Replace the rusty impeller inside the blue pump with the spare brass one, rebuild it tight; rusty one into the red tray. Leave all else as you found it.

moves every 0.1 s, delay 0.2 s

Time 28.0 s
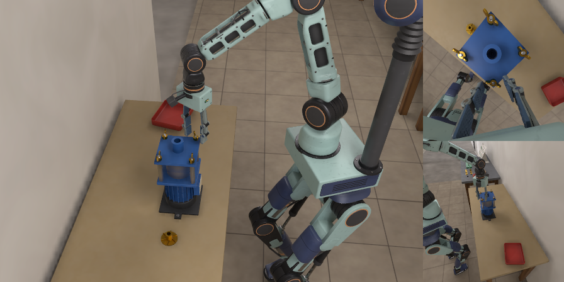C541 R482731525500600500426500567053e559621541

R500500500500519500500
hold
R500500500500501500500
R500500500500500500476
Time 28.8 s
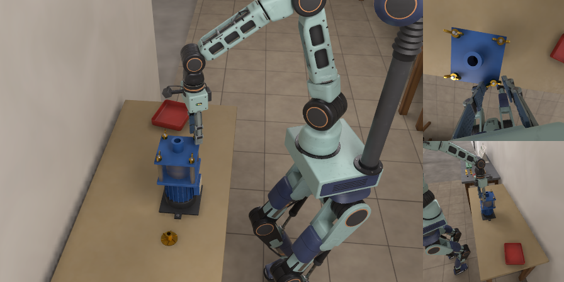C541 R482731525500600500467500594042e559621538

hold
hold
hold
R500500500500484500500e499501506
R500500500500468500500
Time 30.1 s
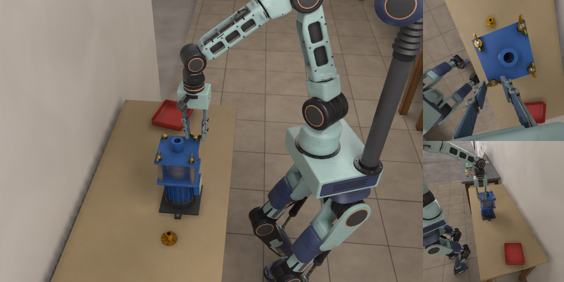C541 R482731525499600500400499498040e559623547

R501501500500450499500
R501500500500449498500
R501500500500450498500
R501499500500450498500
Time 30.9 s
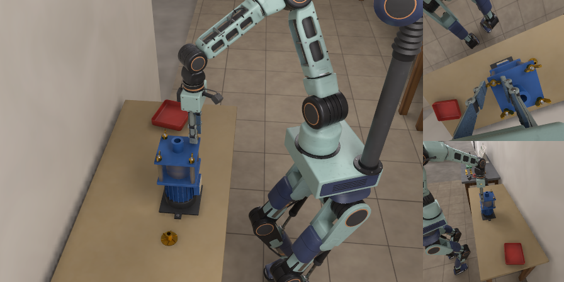C541 R482730525500600500498500400040e555632566

R500500499500481500500
hold
hold
R500500500
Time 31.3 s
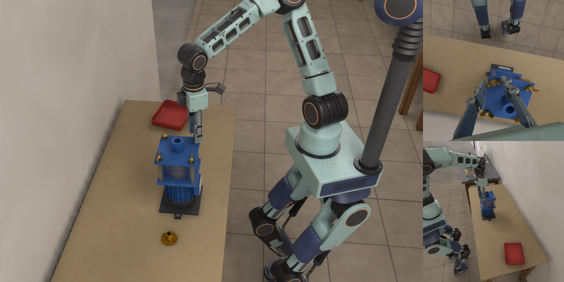C541 R482730525500600500537500407040e553636572

R501499500e499502503
R501493500e498506508
R500487501e499508511
R500481509500502500500e505504509
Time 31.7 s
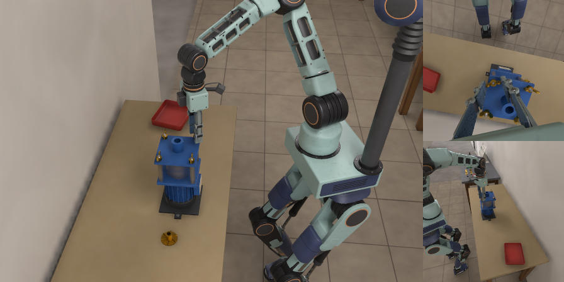C541 R482730525500600500537500407040e552636573

R499479521500505500500e513499506
R498487537500512499500
R497500550500520499500
R497514555500526500500
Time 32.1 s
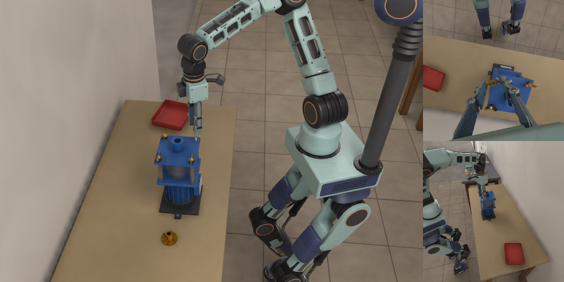C541 R482721531499600500531500405040e557638577

R498526555501528501500
R498536549501529501500
R498543545501530500500
R498549539501530500500
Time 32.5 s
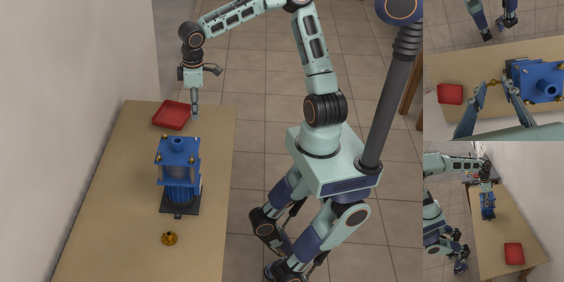C541 R481727552500600499498499400040e562639581

R498551532501528501500
R499555525501529501500
R499557521501529501500
R499560516501529501500
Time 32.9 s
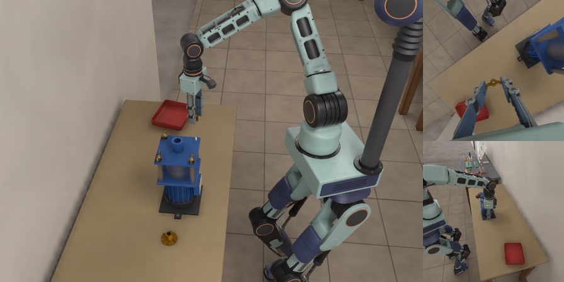C541 R480751571501600499450500414040e557646587

R499558511501527501500
R499552506501521501500
R499544503501514501500
R499534501501507501500
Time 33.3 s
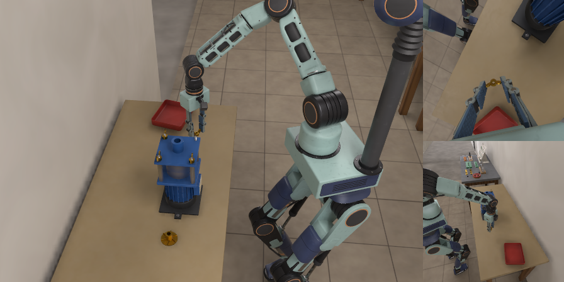C541 R480774577501600499421500439040e550652589

R500526500
R500518499
R500511500500500500500
R500505500
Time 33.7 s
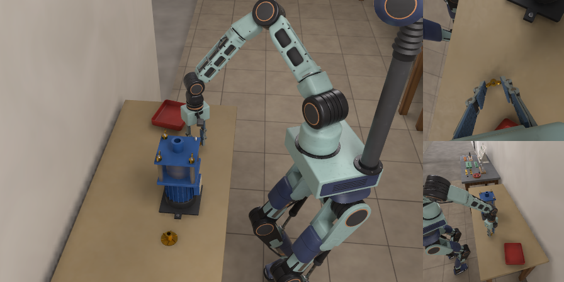C541 R479790578500600500414500450040e542660591

hold
hold
R500502500500500500513
hold
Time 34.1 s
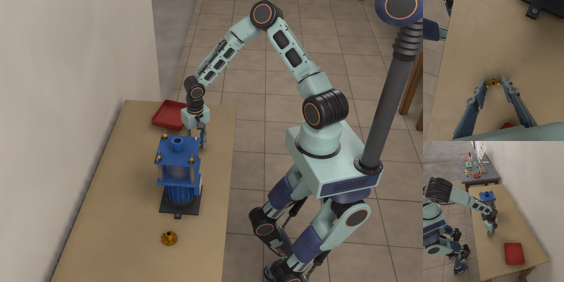C541 R479793578500600500413500450040e541661591

hold
hold
hold
hold
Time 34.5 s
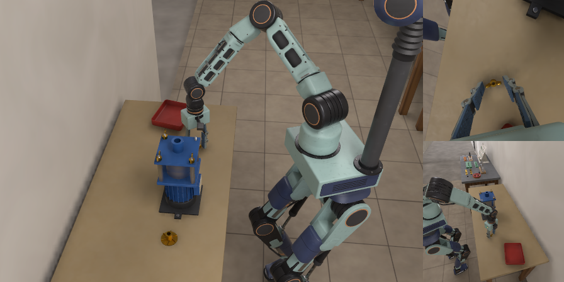C541 R479794578500600500413500450053e541661591

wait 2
R500494500
R500486500
R500473499500501500500
R500461498500503500500e516479494
R498451496500510500500e519474489
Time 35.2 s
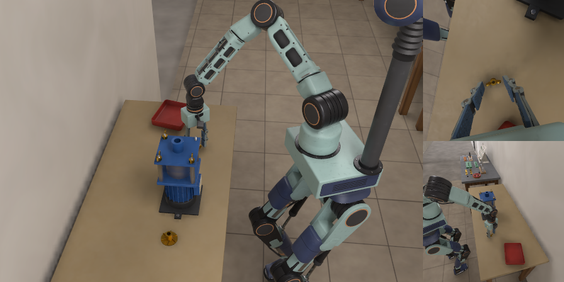C541 R479789578500600500413500450053e544657590

R497445492500518500500e517469482
R496442487500525499500
R494441482500530499500
R492444478500533500500
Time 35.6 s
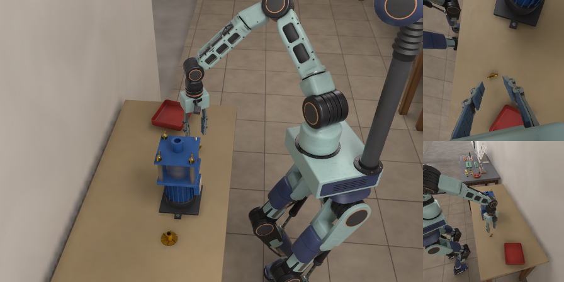C541 R479770576499600500407500463053e550648585

R490447474500533500500
R489448469500533500500
R488449466500533500500e503483468
R487454463499533500500
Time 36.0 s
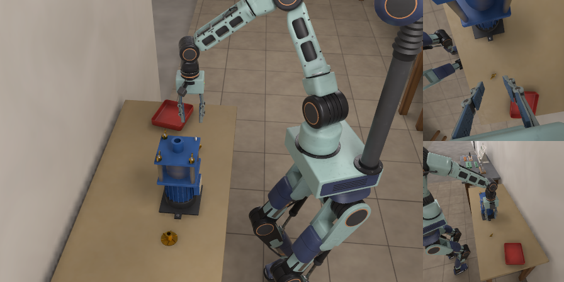C541 R476745567500600501400500510053e554634570

R485457459499533500500
R484462456500533500500
R483465452500533500500
R483471451500532500500
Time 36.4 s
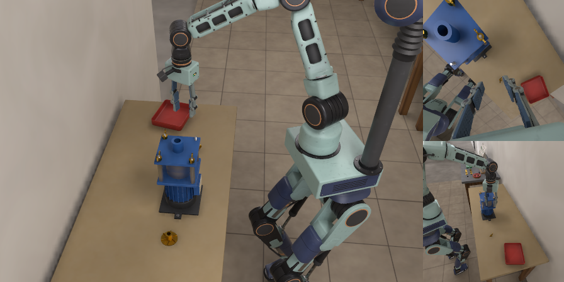C541 R470725551500600500417500556053e554627556

R482476448500533500500
R481484444500533500500
R481493443500533500500
R482508449500530501500
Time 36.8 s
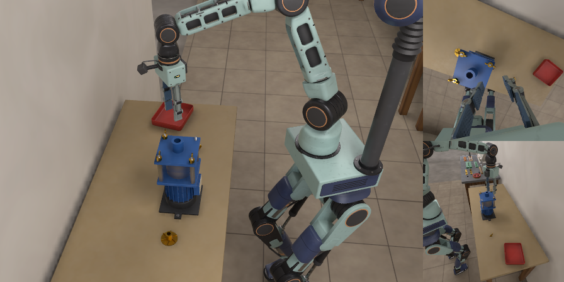C541 R463711529500600500454500589053e549627546

R484522455500526501500e475512487
R489534468499519501500
R493539482499512501500
R498536493499506501500
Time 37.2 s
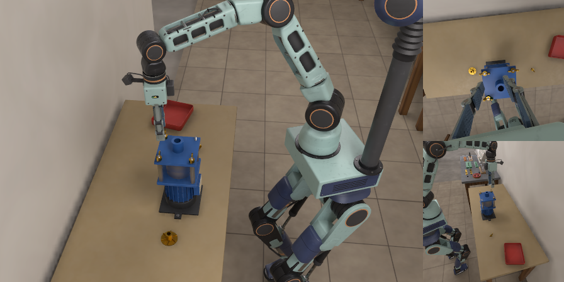C541 R456714506500600501498499600053e537631538

R500530498
R500520501
R500512501500500500476
R500506500
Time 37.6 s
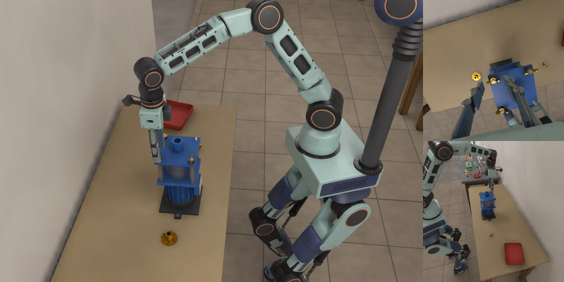C541 R454730501500600500509500600053e531635537

hold
hold
hold
hold
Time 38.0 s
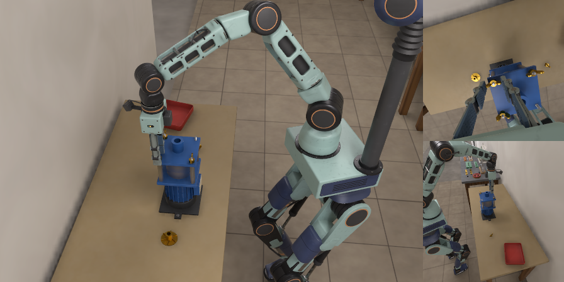C541 R454732501500600500509500600040e530635537

hold
hold
R500500500500483500500
R500500500500465500500
R500500500500455500500e496506514
